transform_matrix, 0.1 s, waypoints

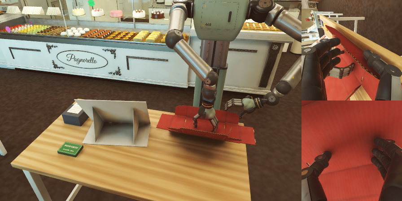R 536 7 820, 6 1 -100, 20 98 2, 84, tips 0 -52 145, 23 51 146, 0 49 147, -23 50 147. L 406 136 867, 3 -86 -50, 4 50 -86, 46, tips 0 33 145, 23 -31 147, 0 -31 147, -23 -31 147. Base. Camera 1522 0 1642, -80 -25 -55, -28 96 -3
right matrix: -0.977 0.205 0.058 0.536 0.206 0.979 0.007 0.007 -0.055 0.019 -0.998 0.820; gripper: 0.084; thumb: 0.000 -0.052 0.145; index: 0.023 0.051 0.146; middle: 0.000 0.049 0.147; ring: -0.023 0.050 0.147
left matrix: -0.999 0.037 0.027 0.406 -0.005 0.503 -0.865 0.136 -0.046 -0.864 -0.502 0.867; gripper: 0.046; thumb: 0.000 0.033 0.145; index: 0.023 -0.031 0.147; middle: 0.000 -0.031 0.147; ring: -0.023 -0.031 0.147
base: 0.000 0.000 0.000

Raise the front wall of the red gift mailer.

right matrix: -0.976 0.201 0.078 0.534 0.202 0.979 0.000 0.006 -0.077 0.015 -0.997 0.811; gripper: 0.082; thumb: 0.000 -0.050 0.146; index: 0.023 0.050 0.147; middle: 0.000 0.050 0.147
left matrix: -0.999 0.033 0.019 0.444 0.001 0.520 -0.854 0.148 -0.038 -0.854 -0.519 0.867; thumb: 0.000 0.034 0.145
